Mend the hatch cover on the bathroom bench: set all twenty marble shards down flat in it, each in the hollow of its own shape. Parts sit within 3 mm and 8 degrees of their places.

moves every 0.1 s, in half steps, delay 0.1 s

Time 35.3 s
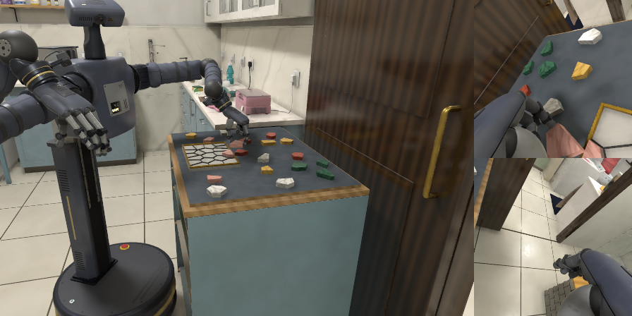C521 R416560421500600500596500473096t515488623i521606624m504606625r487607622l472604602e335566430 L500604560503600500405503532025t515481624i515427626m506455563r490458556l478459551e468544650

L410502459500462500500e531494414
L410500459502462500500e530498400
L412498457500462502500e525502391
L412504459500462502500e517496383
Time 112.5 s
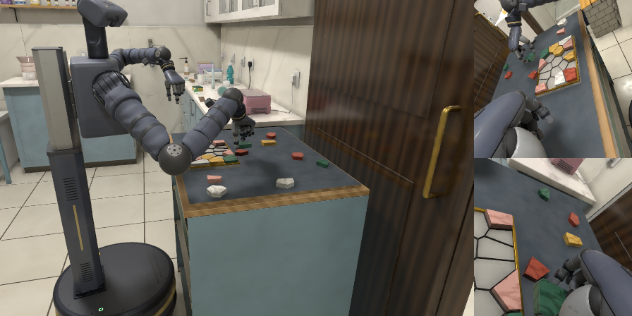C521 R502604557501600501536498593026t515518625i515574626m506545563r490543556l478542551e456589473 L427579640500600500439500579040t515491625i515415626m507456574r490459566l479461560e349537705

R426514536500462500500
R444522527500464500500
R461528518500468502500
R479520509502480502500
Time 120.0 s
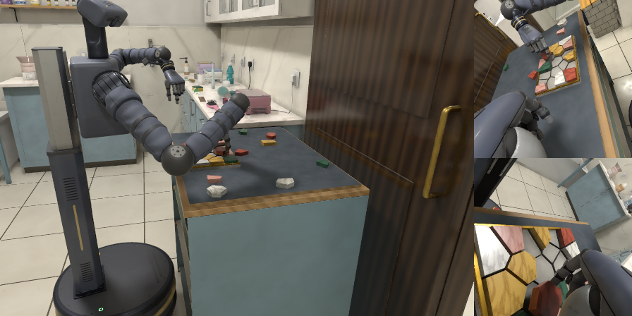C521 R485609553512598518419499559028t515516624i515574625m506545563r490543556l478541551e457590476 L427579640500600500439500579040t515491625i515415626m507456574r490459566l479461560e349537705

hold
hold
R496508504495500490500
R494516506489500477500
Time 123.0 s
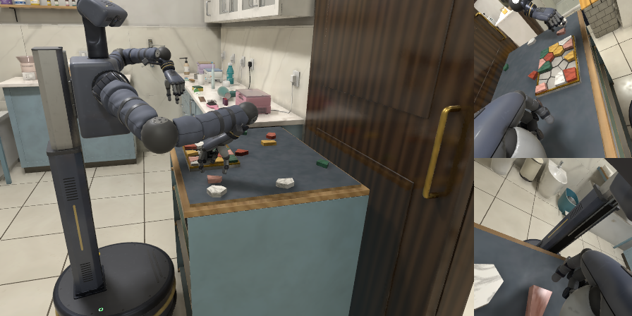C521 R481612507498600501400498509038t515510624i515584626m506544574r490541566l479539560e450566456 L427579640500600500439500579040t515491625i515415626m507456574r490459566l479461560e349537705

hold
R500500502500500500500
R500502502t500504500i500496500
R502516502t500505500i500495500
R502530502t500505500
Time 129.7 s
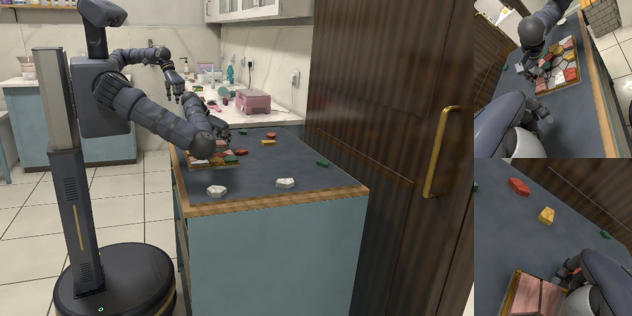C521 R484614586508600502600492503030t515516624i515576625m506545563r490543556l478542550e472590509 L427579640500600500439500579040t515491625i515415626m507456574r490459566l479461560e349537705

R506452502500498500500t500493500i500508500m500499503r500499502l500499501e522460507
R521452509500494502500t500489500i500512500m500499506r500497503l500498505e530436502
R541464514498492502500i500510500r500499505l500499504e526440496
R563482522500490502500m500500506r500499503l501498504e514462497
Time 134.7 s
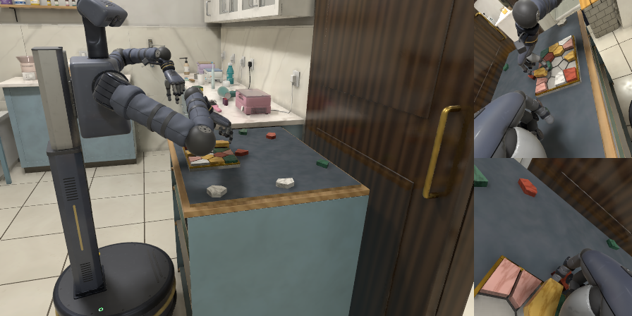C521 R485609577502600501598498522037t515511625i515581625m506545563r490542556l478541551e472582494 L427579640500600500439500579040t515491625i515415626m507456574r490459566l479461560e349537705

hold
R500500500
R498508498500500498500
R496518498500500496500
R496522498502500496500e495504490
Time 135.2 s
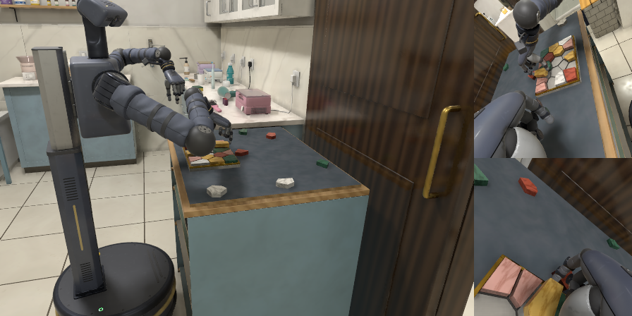C521 R485610577502600501598498522037t515511625i515581625m506545563r490542556l478541551e472582494 L427579640500600500439500579040t515491625i515415626m507456574r490459566l479461560e349537705

R498518500502500496500
R500510500
hold
R498500500
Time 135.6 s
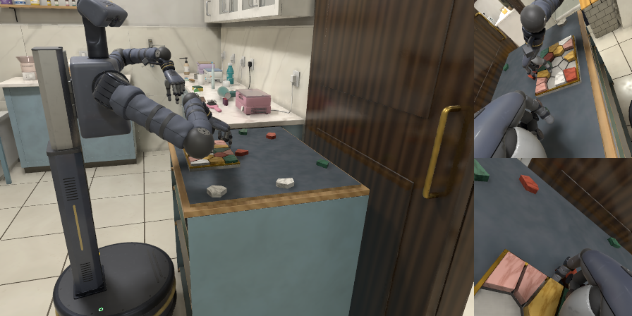C521 R485614577505600502598495522037t515511624i515581625m506545563r490542556l478541551e471583492 L427579640500600500439500579040t515491625i515415626m507456574r490459566l479461560e349537705

hold
hold
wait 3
Rt500507500i500493500
R500498500t500501500i500499500
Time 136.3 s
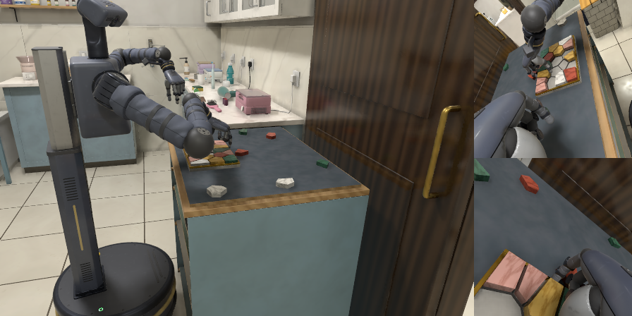C521 R485614577505600502598495522037t515511624i515582625m506545563r490542556l478541551e471583492 L427579640500600500439500579040t515491625i515415626m507456574r490459566l479461560e349537705

Rt500499500i500501500
R502494500t500497500i500502500
R502472498500504500500t500496500i500503500
R504452492500510500500t500494500i500506500m500500502r500499501l500499501
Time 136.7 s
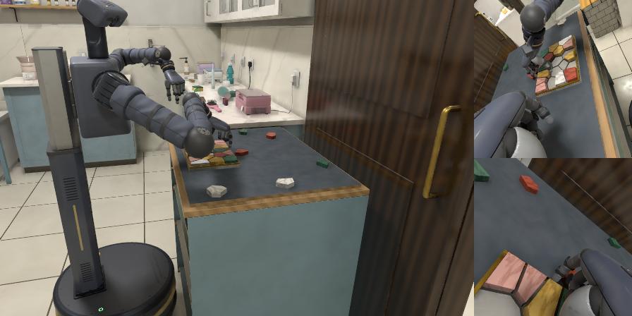C521 R485613577505600501598495521040t515509625i515583626m506545563r490542556l478541551e471583492 L427579640500600500439500579040t515491625i515415626m507456574r490459566l479461560e349537705

R515452479500520500500t500496500m500499506r500497503l501498503
R530466462500530500500m500500506r500499506l500498505
R544482442500536500500m500500506r500499505
R552494429500538502500m500500506l500500502e489482457
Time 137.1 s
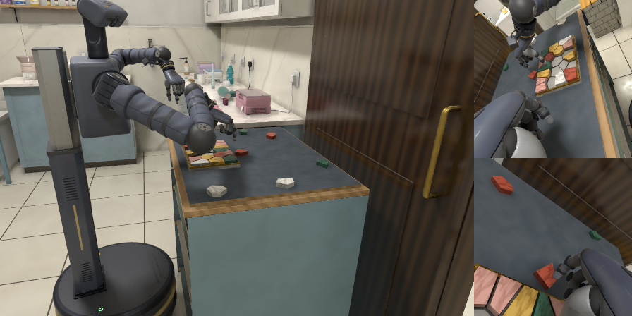C521 R489604571505600501600495505047t515504625i515589626m506544569r490540560l478539554e473580493 L427579640500600500439500579040t515491625i515415626m507456574r490459566l479461560e349537705

R561500419500538502500r500500502l500501503e483480447
R563500418498536500500r500500502e481482445
R563500418498536500500r500500502e481484451
R563500418500536500500r500500502l501500501e481482457
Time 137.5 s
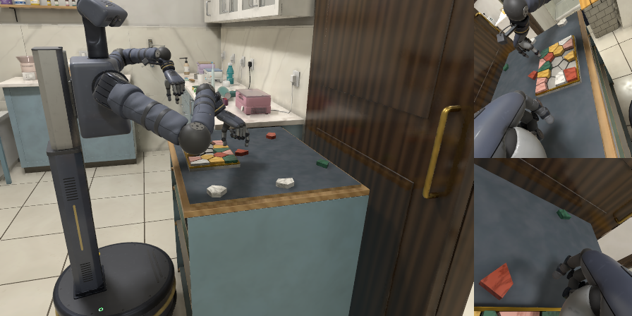C521 R503604552504600499597496474047t515504625i515589626m506544574r490540564l478540558e469575480 L427579640500600500439500579040t515491625i515415626m507456574r490459566l479461560e349537705

R563500418500538500500r500500502e482482461
R563500416500538500500l501500501
R563498416500536500500l500499501
R563498418500536500500
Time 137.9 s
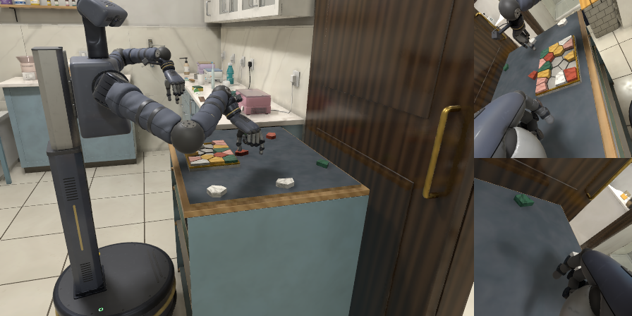C521 R515604536503600499587497452047t515504625i515589626m506544574r490540566l479540559e466572474 L427579640500600500439500579040t515491625i515415626m507456574r490459566l479461560e349537705

R563500418500536500500
R563502418500536500500
R565508416498536500500
R563516418498538500500e504494502
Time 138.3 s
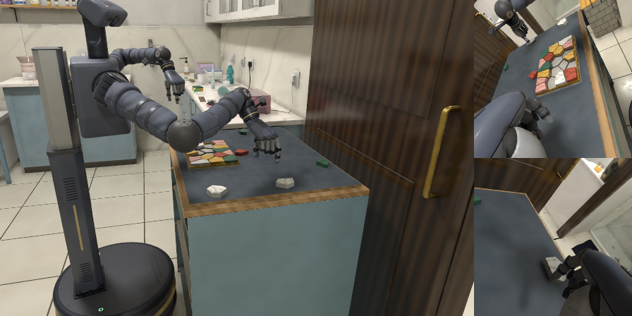C521 R528604518502600499572498430047t515504625i515589626m506544574r490540566l478539559e464570471 L427579640500600500439500579040t515491625i515415626m507456574r490459566l479461560e349537705

R556522427500538500500
R548522437500536498500
R537526452500534498500
R526528467500532500500
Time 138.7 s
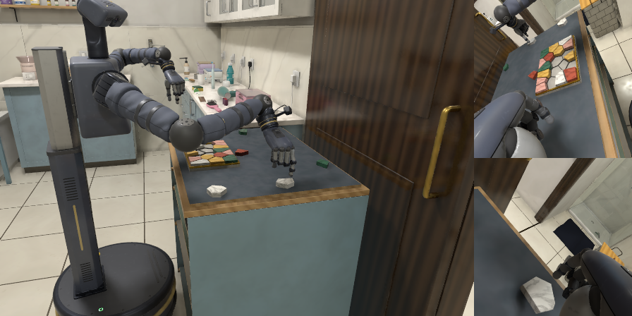C521 R540609503501600498550498414047t515504625i515589626m506544574r490540566l478539559e465570472 L427579640500600500439500579040t515491625i515415626m507456574r490459566l479461560e349537705

R513520485500520500500
hold
hold
hold
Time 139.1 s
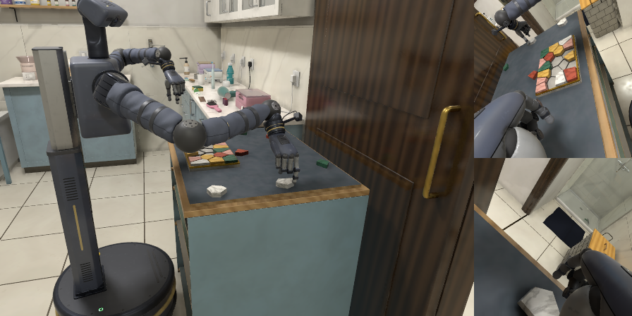C521 R542612500501600498539498408047t515504625i515589626m506544574r490540566l478539559e467572476 L427579640500600500439500579040t515491625i515415626m507456574r490459566l479461560e349537705

hold
R500516500t500503500i500496500
R500530500t500504500
R500528500i500496500
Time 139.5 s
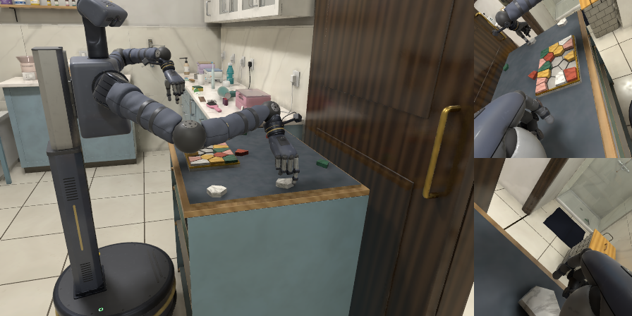C521 R542614500501600498539498408045t515505625i515587626m506544574r490540566l478539559e467572476 L427579640500600500439500579040t515491625i515415626m507456574r490459566l479461560e349537705

R500514500t500504500i500496500
R500506502t500504500i500495500
hold
Rt500503500i500495500
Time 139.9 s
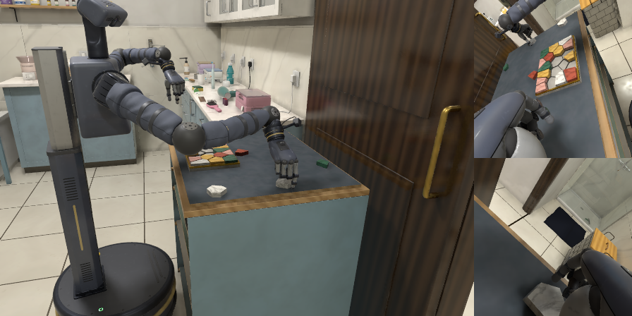C521 R542617500501600498539498408037t515511625i515581626m506544574r490540566l478539559e466574476 L427579640500600500439500579040t515491625i515415626m507456574r490459566l479461560e349537705

Rt500503500i500495500
Rt500503500i500495500
Rt500504500i500495500
Rt500504500i500495500
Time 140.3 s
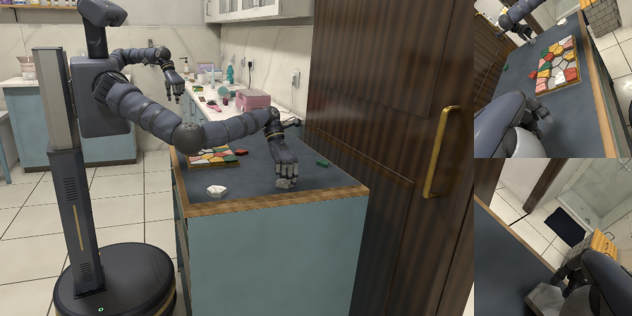C521 R542617500501600498539498408031t515513625i515576626m506544574r490540566l478539559e466574476 L427579640500600500439500579040t515491625i515415626m507456574r490459566l479461560e349537705

Rt500504500i500494500
Rt500504500i500494500
Rt500501500i500498500
Rt500506499i501495499
Rt500510499i501491498m500500497r500500497l501500498
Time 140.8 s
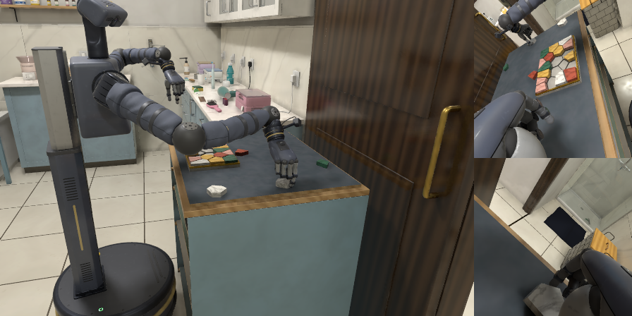C521 R542617500501600498540498408027t515516625i515572626m506544574r490540566l478539559e466574476 L427579640500600500439500579040t515491625i515415626m507456574r490459566l479461560e349537705

Rt500513498i501488497
R498496500m500500497r500500497l501501497
R496474502500496500500t501513498i501488497m500500497r500500497
R494450506500490500500m500500497r500500497l501500498
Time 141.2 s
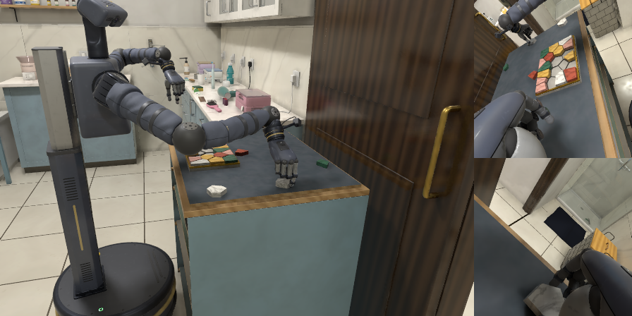C521 R542617500501600498540498408025t515517624i515571625m506544571r490540563l479539557e466574476 L427579640500600500439500579040t515491625i515415626m507456574r490459566l479461560e349537705

R479444521500480500500m500500497r500500497l500500498
R462452538500470500500m500500497r500500497l500500498
R445464555500464500500e486482473
R434474568500462500500m500500497r500501497l500501498
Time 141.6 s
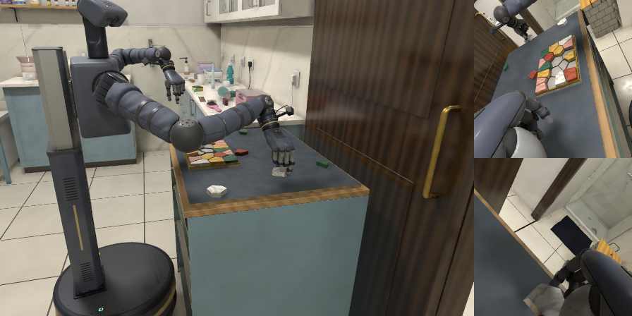C521 R538607504502600498552498415025t515518624i515571625m506544567r490540560l479540554e465571472 L427579640500600500439500579040t515491625i515415626m507456574r490459566l479461560e349537705

R425486576500462500500
R421496581500462502500
R421500581500464502500m500501498r499501499l500501498
R421502583500464502500
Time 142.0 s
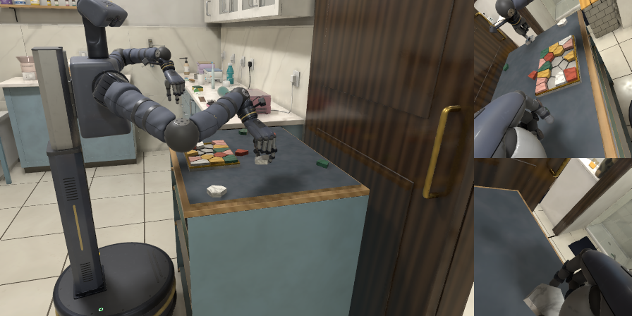C521 R523604520502600498574497432025t515518624i515571625m506544564r490541557l479541552e462570469 L427579640500600500439500579040t515491625i515415626m507456574r490459566l479461560e349537705

R421502583500462502500e509512515
R419500583500462502500r500502499e515510523
R419500581500464500500
R421500583502464500500e522512535
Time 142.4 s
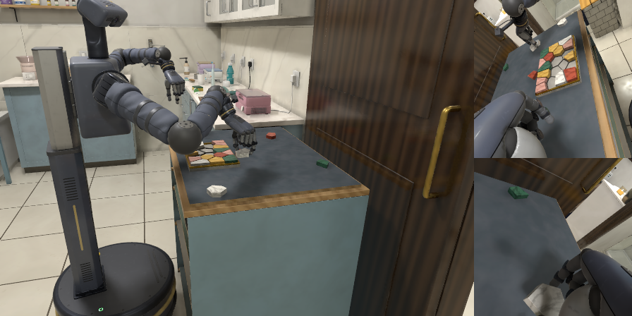C521 R506604538502600498589497455025t515518625i515571625m506545563r490542556l478542551e464572473 L427579640500600500439500579040t515491625i515415626m507456574r490459566l479461560e349537705

R421500581502462502500e528492540
R421498581500462502500e537474546
R421500581500464502500e541468557
R423502582500464502500e542462565
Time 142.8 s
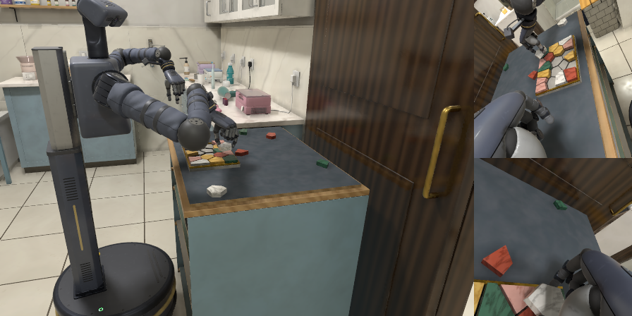C521 R489604555503600499598497481025t515518625i515571625m506545563r490543556l478542551e471571482 L427579640500600500439500579040t515491625i515415626m507456574r490459566l479461560e349537705

R429506574500462500500e534466562
R440512561500458500500e524472541
R464510534500432502500e496468470
R487506511500406502500e464478406
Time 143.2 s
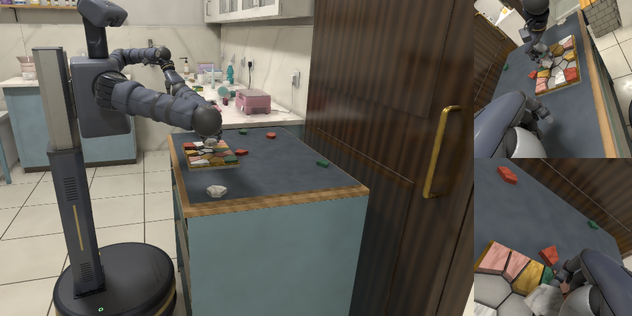C521 R473606573503600500599497515025t515518625i515571625m506545563r490543556l478542551e477563492 L427579640500600500439500579040t515491625i515415626m507456574r490459566l479461560e349537705

R500500496502394502500
R502498494502396502500
R496506508502420500500
R485518521502448498500
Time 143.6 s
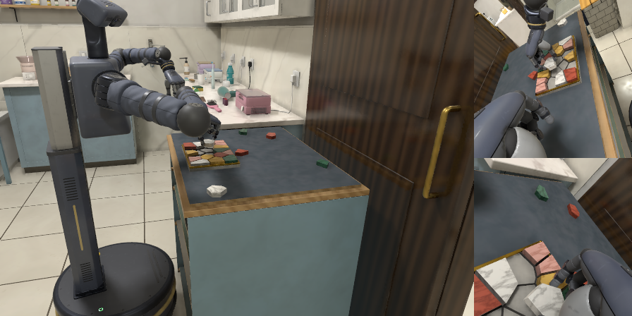C521 R472607572501600500569499572025t515518625i515571625m506545563r490543556l478542551e469560475 L427579639500600500439500579040t515491625i515415626m507456574r490459566l479461560e349537705

R485520519502474500500
hold
hold
hold
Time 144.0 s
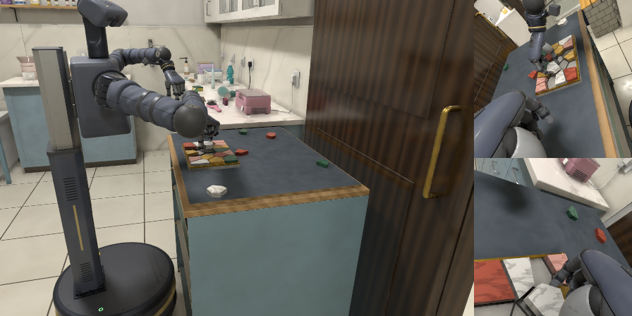C521 R470610576501600501549498587025t515518625i515571625m506545563r490543556l478542551e468561473 L427579640500600500439500579040t515491625i515415626m507456574r490459566l479461560e349537705

R500510502500500500500
R500520502498498500500
R500524502
R500518500
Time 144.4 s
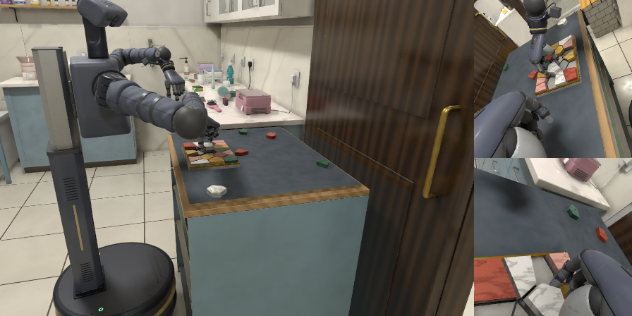C521 R470612576501600501549499587025t515518625i515571625m506545563r490543556l478542551e468562473 L427579640500600500439500579040t515491625i515415626m507456574r490459566l479461560e349537705

R498510498
hold
R500500500
hold
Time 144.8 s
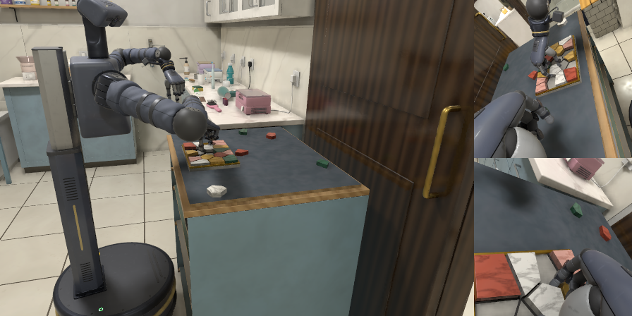C521 R470614576501600501549499587025t515518624i515571625m506545563r490543556l478542551e468563474 L427579640500600500439500579040t515491625i515415626m507456574r490459566l479461560e349537705

Rt500509499i501491499
Rt500503500i500497500
R500498500t500499500i500501500
Rt500498500i500502500
R502494500t500497500i500503500
R502472498500504500500t500496500i500504500
